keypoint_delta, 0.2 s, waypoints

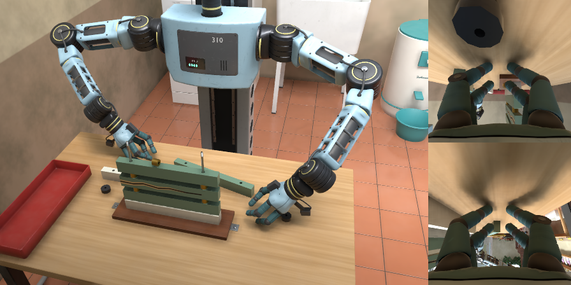R -255 813 1026, 64 74 -18, 26 0 96, 21, tips 19 -19 131, 19 18 131, -19 18 131, -19 -18 131. L 89 812 760, -65 74 17, -26 0 -97, 22, tips 19 19 131, 19 -19 131, -19 -18 132, -19 18 131. Base. Camera 839, -2 60 80, 100 4 0

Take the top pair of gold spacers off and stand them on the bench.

R499486499494500475508501525t500487500i500510501m500507500r500492500 L500487500491501468508500532t500515499i500484499m500494499r500506499 B500500500
